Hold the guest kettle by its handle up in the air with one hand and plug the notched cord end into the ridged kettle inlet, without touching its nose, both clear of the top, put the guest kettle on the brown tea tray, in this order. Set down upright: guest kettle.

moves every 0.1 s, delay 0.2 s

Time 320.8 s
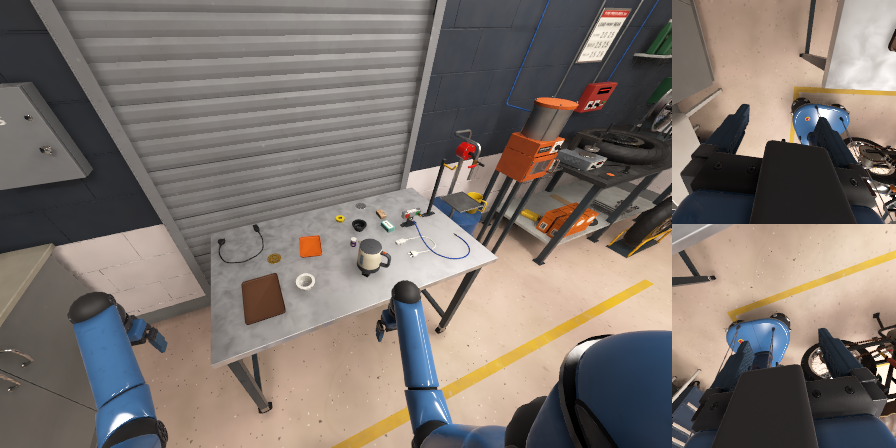C540 R545699348500600500597500525094e548654269 L358681322500600500597500525094e410640264 E487540

hold
B501500499
B503500497
B506501495
L500500501 B509501492
B513501490
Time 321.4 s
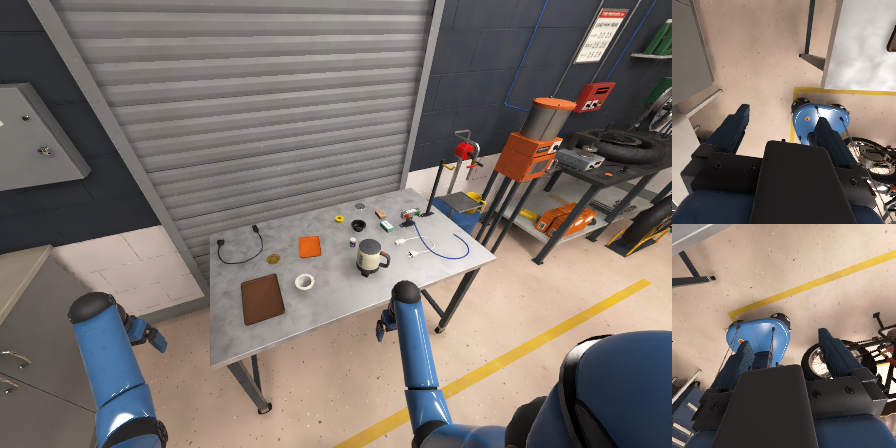C540 R545699348500600500597500525094e548654269 L358681323500600500597500525094e410640265 E487540

B516501487
B518502485
B521502482
B524502480
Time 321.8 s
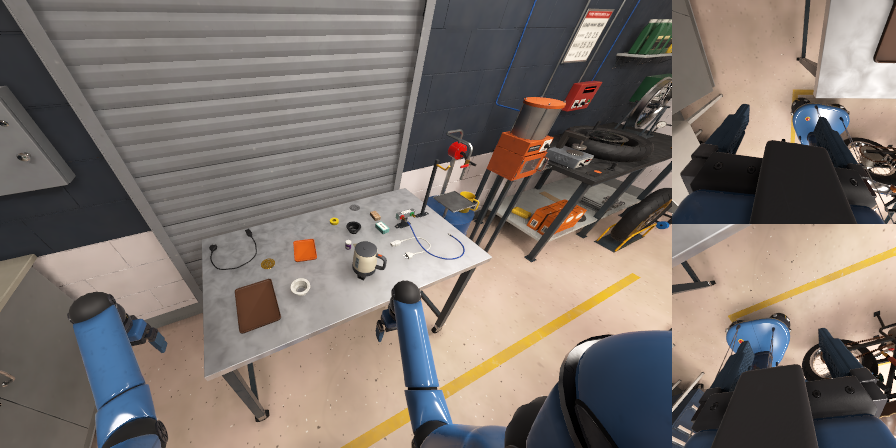C540 R545699348500600500597500525094e548654270 L358681323500600500597500525094e410640265 E487540

B525502478
B527502476
B530502475
B532502474
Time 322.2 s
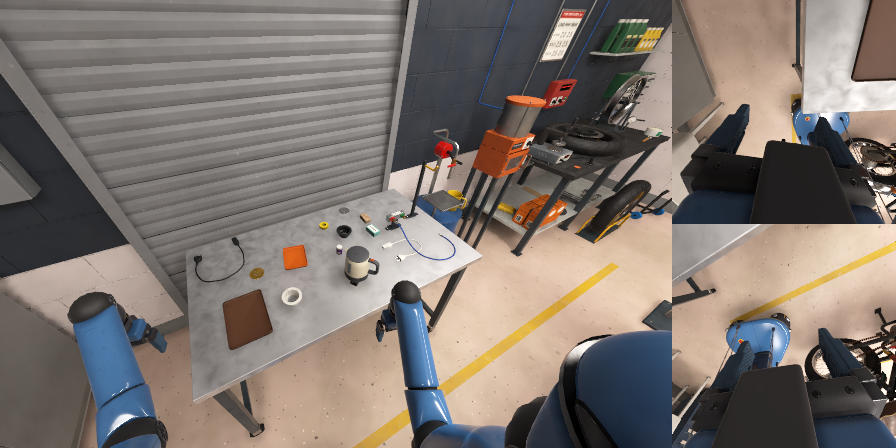C540 R545699348500600500597500525094e548654269 L358681322500600500597500525094e410640265 E487540

B533502472
B534502471
B535503470
B536503469
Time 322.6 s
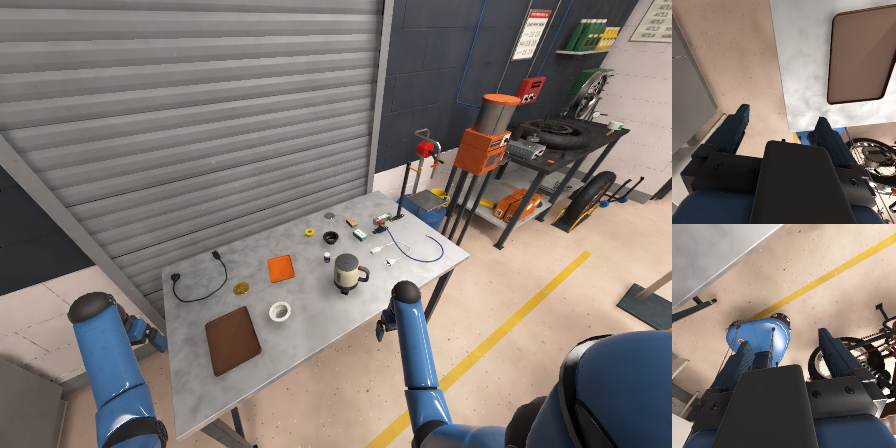C540 R545699348500600500597500525094e548654268 L358681322500600500597500525094e411640262 E487540

B537502469
B537502469
B537503469
B536503469
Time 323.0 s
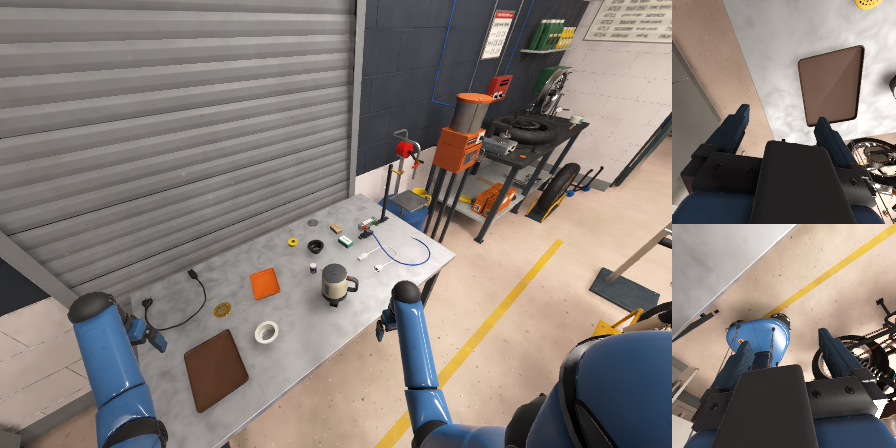C540 R545699348500600500597500525094e548654269 L358681322500600500597500525094e411640265 E487540

B536502470
B535502470
B533503471
B532503472
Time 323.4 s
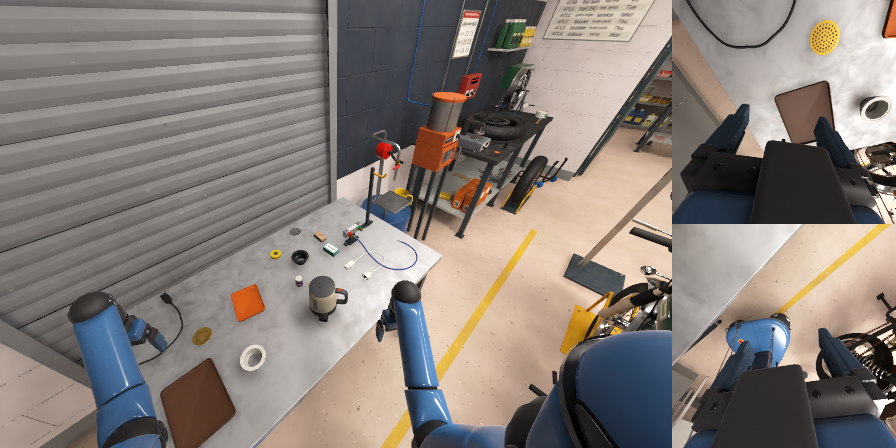C540 R545699348500600500597500525094e548654268 L358681322500600500597500525094e411640262 E487540

B531502474
B529502476
B527502478
B525502479
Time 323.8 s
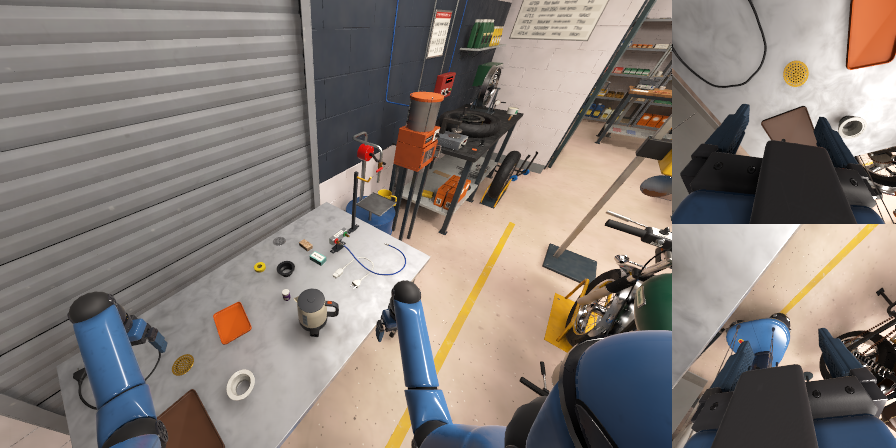C540 R545699348500600500597500525094e548654268 L358681322500600500597500525094e411640262 E487540

B522502481
B519502483
B517501485
B514501488
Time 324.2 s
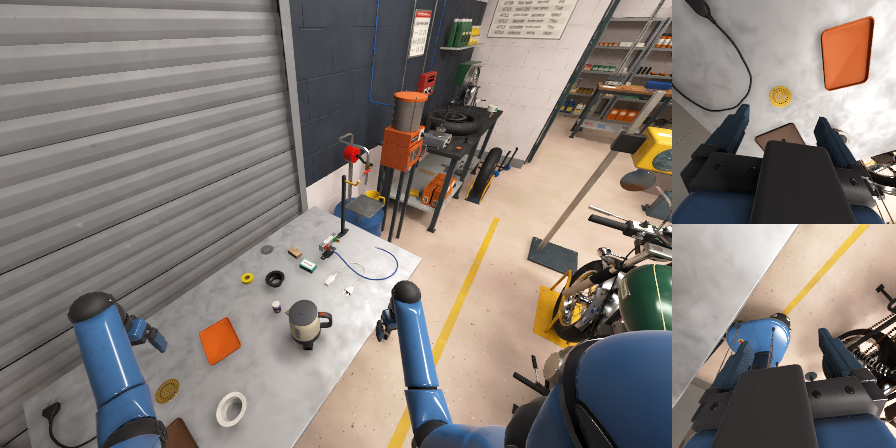C540 R545699348500600500597500525094e548654269 L358681322500600500597500525094e410640264 E487540

B511501491
B508501493
B505500496
hold
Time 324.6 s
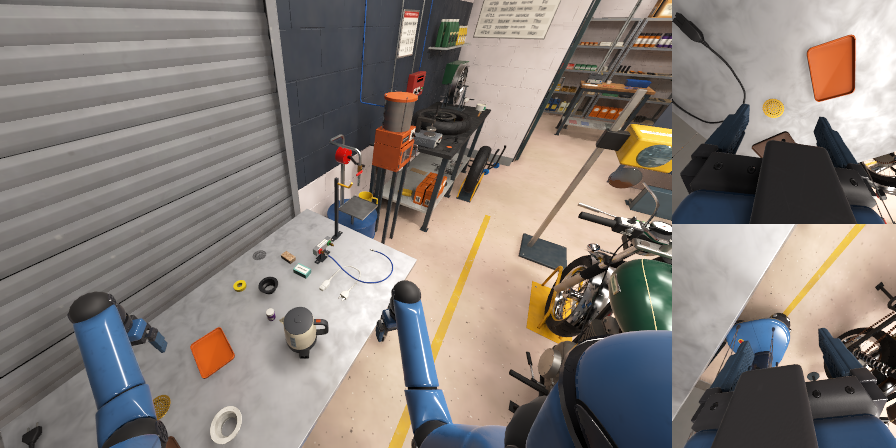C540 R545699348500600500597500525094e548654269 L358681322500600500597500525094e410640264 E487540

hold
hold
E508502
E529508
